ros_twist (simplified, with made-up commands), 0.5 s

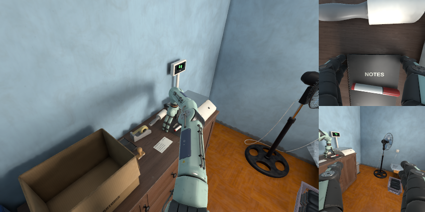R 469 -15 280, 41 91 -10, 91 -41 0, 152, tips 0 -92 177, 15 90 178, -15 90 178. L 131 977 21, -8 5 -100, 61 79 -1, 150, tips 0 89 176, 15 -83 179, -15 -85 178. Camera -24 89 804, 6 82 -57, 100 -7 0

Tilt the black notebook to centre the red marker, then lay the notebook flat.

right_twist: {linear: {x: 0.000, y: 0.000, z: 0.000}, angular: {x: 0.00, y: 0.00, z: 0.00}}
right_gripper: {position: 0.152}
right_thumb: {thumb_x: 0.000, thumb_y: 0.000, thumb_z: 0.000}
right_index: {index_x: 0.000, index_y: 0.000, index_z: 0.000}
right_middle: {middle_x: 0.000, middle_y: 0.000, middle_z: 0.000}
left_twist: {linear: {x: 0.000, y: -0.001, z: -0.003}, angular: {x: 0.00, y: -0.02, z: 0.00}}
left_gripper: {position: 0.152}
left_thumb: {thumb_x: 0.000, thumb_y: 0.042, thumb_z: -0.010}
left_index: {index_x: 0.000, index_y: -0.036, index_z: -0.007}
left_middle: {middle_x: 0.000, middle_y: -0.035, middle_z: -0.008}
